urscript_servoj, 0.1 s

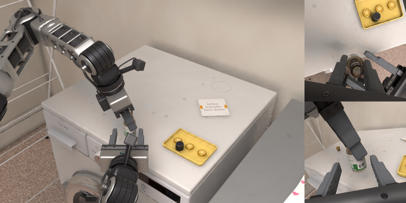R joints 31 -8 -57 91 -122 34 -31, 358 285 81, 12 99 -9, 99 -12 0, 56. L joints 136 77 -124 134 -93 84 69, 365 303 109, 30 8 -95, 25 -97 0, 31. Torso joints 341. Camera 349 -382 667, 9 80 -59, 99 -11 0
servoj([0.5444, -0.1455, -0.9967, 1.5931, -2.1330, 0.5931, -0.5435]) # right
rq_move(124) # right
servoj([2.3655, 1.3420, -2.1678, 2.3330, -1.6232, 1.4729, 1.2040]) # left
rq_move(183) # left
set_torso([0.341])

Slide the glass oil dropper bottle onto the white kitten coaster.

servoj([0.5116, -0.0248, -0.9627, 1.7617, -2.1235, 0.6474, -0.4996]) # right
servoj([2.3216, 1.3123, -2.1666, 2.2080, -1.6333, 1.4322, 1.1154]) # left
rq_move(205) # left
